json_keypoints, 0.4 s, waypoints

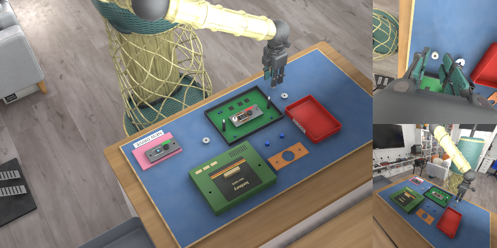R 678 181 62, 0 0 -100, 100 -3 0, 32. Camera 1656 -651 1429, -56 25 -79, 51 85 -9
{"arm": {"points": [678.4, 181.2, 182.0, 652.3, 181.7, 62.0, 704.2, 180.0, 62.0]}}

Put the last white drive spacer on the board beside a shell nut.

{"arm": {"points": [692.7, 126.2, 242.0, 666.0, 126.3, 122.2, 717.9, 125.3, 121.8]}}
